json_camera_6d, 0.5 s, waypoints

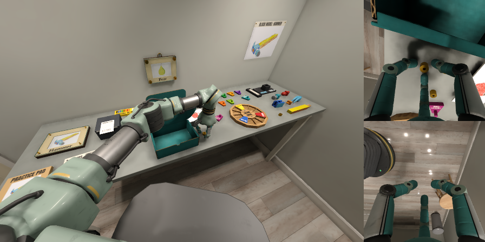R 630 199 381, 0 74 68, 99 8 -9, 34, tips 0 -25 146, 21 12 147, -21 13 146. L 128 66 685, 0 74 67, -93 -25 28, 34, tips 0 25 147, 21 -12 147, -21 -12 147. Base. Camera 526, 0 -74 -67
{"right": {"position": [0.630, 0.199, 0.381], "rotation": [0.124, -0.671, 0.731, 0.992, 0.083, -0.092], "gripper": 0.034, "thumb": [0.000, -0.025, 0.146], "index": [0.021, 0.012, 0.147], "middle": [-0.021, 0.013, 0.146]}, "left": {"position": [0.128, 0.066, 0.685], "rotation": [-0.375, 0.623, -0.687, -0.927, -0.250, 0.279], "gripper": 0.034, "thumb": [0.000, 0.025, 0.147], "index": [0.021, -0.012, 0.147], "middle": [-0.021, -0.012, 0.147]}, "base": [0.000, 0.000, 0.000]}

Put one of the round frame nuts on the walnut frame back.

{"right": {"position": [0.630, 0.199, 0.381], "rotation": [0.124, -0.671, 0.731, 0.992, 0.083, -0.092], "gripper": 0.034, "thumb": [0.000, -0.025, 0.146], "index": [0.022, 0.012, 0.147], "middle": [-0.021, 0.013, 0.147]}, "left": {"position": [0.128, 0.066, 0.685], "rotation": [-0.375, 0.623, -0.687, -0.927, -0.250, 0.280], "gripper": 0.001, "thumb": [0.000, 0.009, 0.144], "index": [0.007, -0.004, 0.143], "middle": [-0.007, -0.004, 0.143]}, "base": [0.000, 0.000, 0.000]}
